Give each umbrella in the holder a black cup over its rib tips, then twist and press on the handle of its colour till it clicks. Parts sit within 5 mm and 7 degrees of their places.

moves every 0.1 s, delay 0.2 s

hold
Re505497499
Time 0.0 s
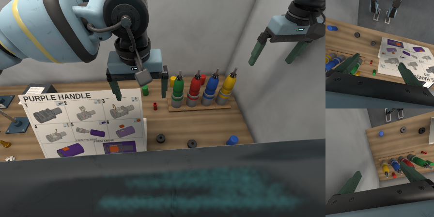C554 R583580353500600500400500491110e544491296 L486584321500600500400500492110e411543305 E496554

Re509494497
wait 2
Re503499500
hold
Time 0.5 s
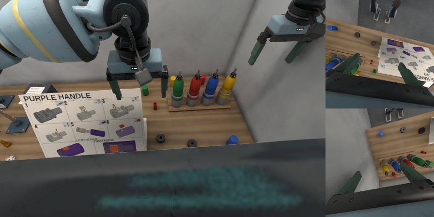C554 R583580353500600501400500491110e546489296 L485584321500600500400500492110e411543305 E496554

hold
hold
hold
B500502500
B500505500
B500509500
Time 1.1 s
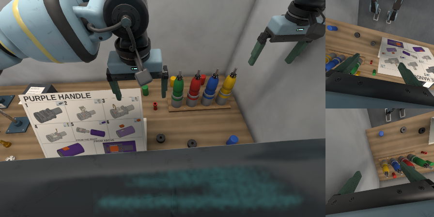C554 R583580353500600500400500491110e547489296 L485584321500600500400500492110e411543305 E496554

B500513500
B500517500
B500521500
B500525500
B500528500
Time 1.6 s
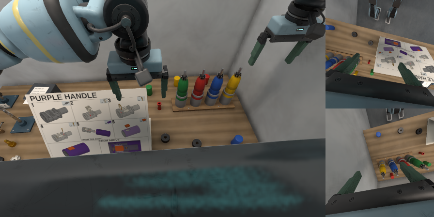C554 R583580353500600500400500491110e548489296 L485584321500600500400500492110e412543305 E496554

B500530500
B500533500
B500535500
B500537501
B499538501
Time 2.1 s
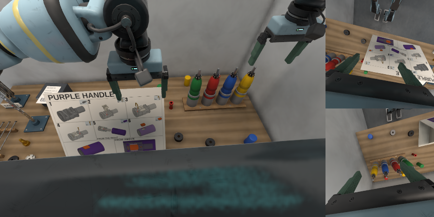C554 R583580353500600500400500491110e548489296 L485584321500600500400500492110e413543305 E496554

B499538500
B500538500
B500538500
B500538500
B500537500
